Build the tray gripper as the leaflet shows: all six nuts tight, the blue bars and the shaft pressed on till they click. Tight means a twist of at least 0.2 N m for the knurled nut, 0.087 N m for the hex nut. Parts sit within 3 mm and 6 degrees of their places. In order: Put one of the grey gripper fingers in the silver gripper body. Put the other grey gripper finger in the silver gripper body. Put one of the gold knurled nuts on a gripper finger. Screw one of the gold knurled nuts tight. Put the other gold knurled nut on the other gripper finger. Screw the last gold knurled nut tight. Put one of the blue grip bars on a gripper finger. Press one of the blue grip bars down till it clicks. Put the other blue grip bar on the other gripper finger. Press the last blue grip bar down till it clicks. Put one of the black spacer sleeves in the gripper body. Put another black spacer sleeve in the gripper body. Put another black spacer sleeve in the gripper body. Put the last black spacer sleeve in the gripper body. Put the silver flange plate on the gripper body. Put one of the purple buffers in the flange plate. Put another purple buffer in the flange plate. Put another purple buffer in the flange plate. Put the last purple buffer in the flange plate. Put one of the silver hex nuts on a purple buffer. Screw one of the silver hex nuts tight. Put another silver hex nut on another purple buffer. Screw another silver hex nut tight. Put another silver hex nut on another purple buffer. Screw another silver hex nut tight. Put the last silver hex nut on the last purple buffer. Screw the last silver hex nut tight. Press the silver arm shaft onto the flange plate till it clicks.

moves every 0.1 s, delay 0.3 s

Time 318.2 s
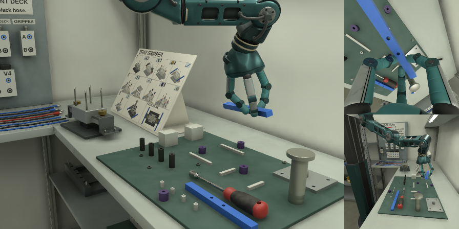C515 R551548452527596502579479442023t500482650i518510651m483510651e484480436

R504498501495482496500t501504498i489488493m503501500
R502500501495482496500t501504498i490489494m502502500
R502500501494482496500t501504498i490489494m502502500
R502500501494482497500i490489494m502502500
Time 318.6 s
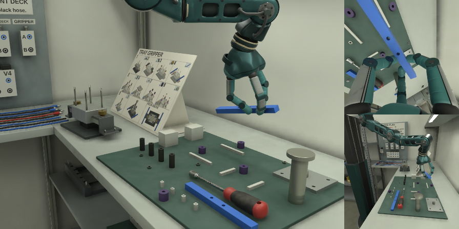C515 R552548453533594504590470467023t500482650i518510651m483510651e484479438

R502499500494482497500t501504498i490489493m502502499
R501498500493482498500t501504498i490489493m502502499
R500498500493482498500t501504498i490489493m502502499
R501498501493481499500t501504498i489488493m503502500
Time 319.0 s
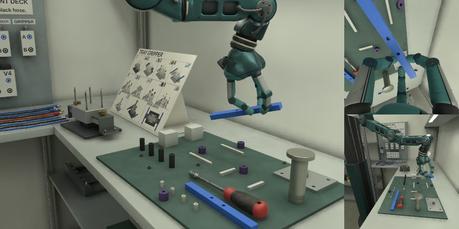C515 R554548453537593505593464494023t500482650i518510651m483510651e484479441

R500499500493482499500t501504498i490489493m502502500
R500497500493482500500t501504498i489488493m503502500
R499497500493482501500i490489494m503502500
R499495501493482501500t501504498i489488493m503502500
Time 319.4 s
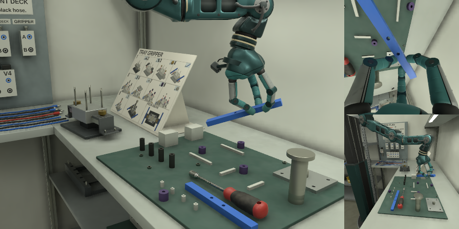C515 R554547453537593506590463523023t500482650i518510651m483510651e484479443

R498495500494482502500i490489494m502502500
R497495500494482502500t501505498i489488493m504502499
R497494500494482503500t501504498i489488493m503502499
R496494500493482503500t501504498i489488493m503502499
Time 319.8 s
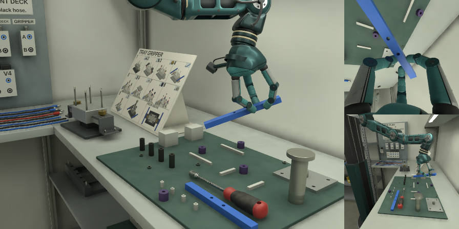C515 R553546453534594507581467549023t500482650i518510651m483510651e484478446

R497493500494482503500t501504499i490488494m502502500
R496493500494482504500t501505498i489488493m504502500
R497492500494481504500t501504498i489488493m503502500
R497491500494481503500t501504498i489488493m503502500
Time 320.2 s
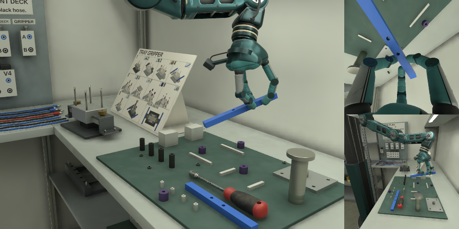C515 R552544453529596507566475571023t500482650i518510651m483510651e483478448

R496491500495481502500i490488494m502502500
R495490500496482502500i490488494m502502500
R494489499496481501500t501505498i489487493m504502499
R492489499496481500500t501506497i487486491m506501498
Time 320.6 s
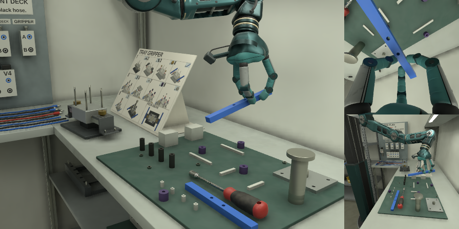C515 R551540453522597506545484588023t500482650i518510651m483510651e482479449

R489488499496481500500t501507496i486485490m508500497
R486487499496481499500t501507497i486485491m507500498
R483486499496481499500t501507497i488486492m507501498
R481486499496481500500t501507497i488487492m506501498
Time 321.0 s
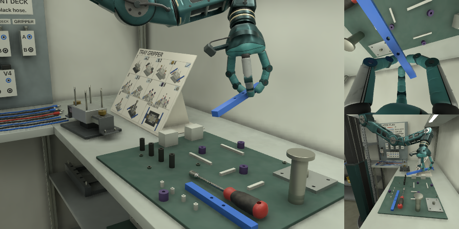C515 R548536453519598506520490598022t500482650i518510651m483510651e478487450

R481486499496481502500t501507497i488486492m506501498
R480487499496481503500t501507497i488486492m506501499
R480488500496481503500t501507497i488486492m506501499
R480490502496481503500t501507497i488486492m506502499
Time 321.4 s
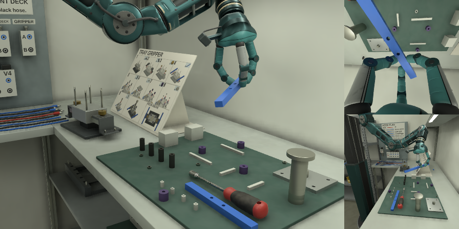C515 R541530452518598506492496600022t500482650i518510651m483510651e471497450

R480491504496481504500t501507497i488486491m506502498
R479492505497481504500t501507497i488485491m506502498
R479493507497481503500t501507497i488485491m506502498
R478495509497481502500t501507497i488485492m506502499
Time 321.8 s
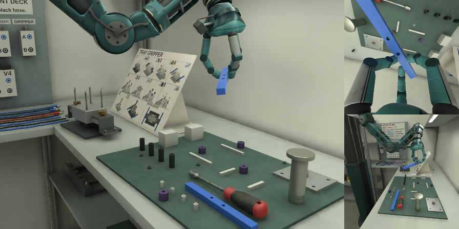C515 R532525453513599504466500594022t500482650i518510651m483510651e466502450

R477495511498480501500t501507497i488485492m506502499
R476496512498480501500t501507497i488485492m506502499
R474498514498481500500t501507497i488485491m506502498
R473499515499481499500t501507497i488485491m506502498
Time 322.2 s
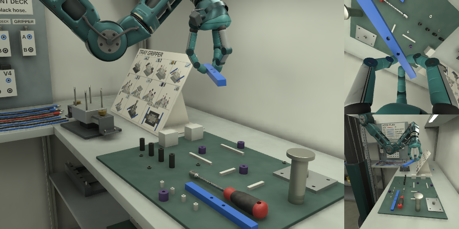C515 R523523456508600503441502581022t500482650i518510651m483510651e461507451

R472499516500480499500t501507497i488485491m506502498
R472499517499480499500t501507497i488485492m506503499
R471499517499481499500t501503499i492489495m502503500
R471500518499481498500t501503499i492489495m502503500
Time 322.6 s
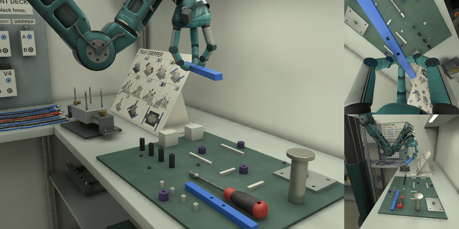C515 R512522462508600503421505561022t500482650i518510651m483510651e453512452

R471500518500481498500i490488494m503503500
R470500518500480499500t501504498i489488493m504503499
R470500518499480499500t501505497i488487492m506502499
R471501519499481499500t501507497i486486491m507501498
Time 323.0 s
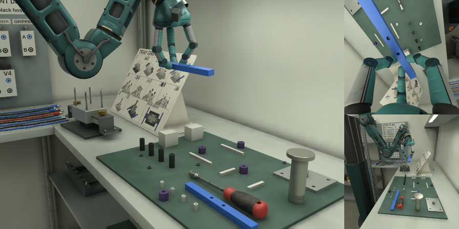C515 R501521469510599504407508537023t500482650i518510651m483510651e445517453

R471503521499481500500t501503498i490488493m503503499
R472503520499482500500t501504498i490488493m503503499
R482502513500488500500t501503499i490488494m502503500
R493501505t501504498i489488493m504503500
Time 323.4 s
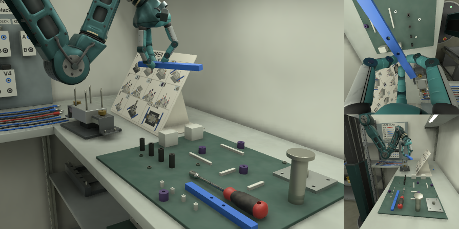C515 R488522477511599506401510509022t500482650i518510651m483510651e436521453

R500500500500499501500t501503499i490488494m503503500
R501500500500500501500i490488494m503503500
Ri490488494m503503500
R498500502500499500500t501504498i490488493m503503499
